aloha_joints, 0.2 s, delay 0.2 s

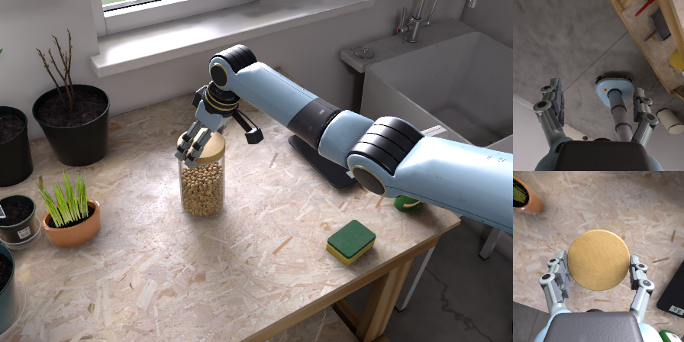R joints 52 38 38 25 -76 -9, 596 -644 176, 31 -12 -94, -35 -94 0, 92. L joints 53 0 62 0 -115 0, 614 241 231, 0 0 -100, 0 -100 0, 104. Torso joints 597. Camera 337 128 865, 13 -72 -68, -97 -22 5
[0.927, 0.000, 1.079, 0.000, -2.001, 0.001, 1.00, 0.899, 0.659, 0.658, 0.444, -1.318, -0.154, 0.88, 0.597]

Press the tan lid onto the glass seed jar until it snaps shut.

[0.930, -0.002, 1.071, -0.003, -1.997, 0.002, 1.00, 0.911, 0.649, 0.595, 0.438, -1.269, -0.174, 0.67, 0.597]
